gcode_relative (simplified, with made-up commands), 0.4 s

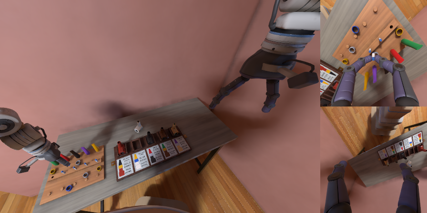R 345 -193 448, 0 0 -100, 0 100 0, 126, tips 0 -74 146, 0 74 147. L 246 489 103, 0 0 -100, 31 95 0, 3, tips 0 9 146, 0 -10 147. Base. Head 6 43. Camera 98 11 655, 73 7 -68, 10 -99 0

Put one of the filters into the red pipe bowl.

T1 G91 G1 X-0.4 Y0.2 Z0.2
T2 G91 G1 X45.9 Y-76.1 Z14.8 A0.0 B0.0 C0.0 S0.0
